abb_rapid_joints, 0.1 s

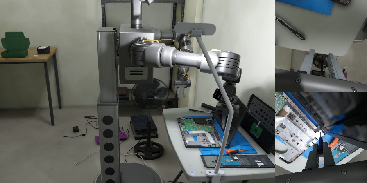R joints 90 29 -115 97 -68 -6 98, 521 -252 128, 3 -7 -100, 86 -51 6, 11. L joints 88 30 -120 126 -66 -19 96, 372 215 115, 0 0 -100, -100 -5 0, 33. Torso joints 740. Base. Camera 0 -1473 803, 4 93 -36, 100 -4 1
T_ROB_R: MoveAbsJ [90.1,28.9,-115.3,96.8,-68.1,-5.8,98.1], vmax, fine, tool0;
T_ROB_R: g_MoveTo 11.1;
T_ROB_L: MoveAbsJ [87.8,29.8,-119.5,126.4,-65.6,-19.0,95.6], vmax, fine, tool0;
T_ROB_L: g_MoveTo 33.1;
Set_torso [740.3];
Set_base [0.0,0.0,0.0];

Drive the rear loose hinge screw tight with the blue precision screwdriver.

T_ROB_R: MoveAbsJ [91.8,28.2,-118.4,98.2,-65.6,-6.6,73.0], vmax, fine, tool0;
T_ROB_R: g_MoveTo 0.3;
T_ROB_L: MoveAbsJ [87.9,29.8,-119.5,126.4,-65.7,-18.9,95.7], vmax, fine, tool0;
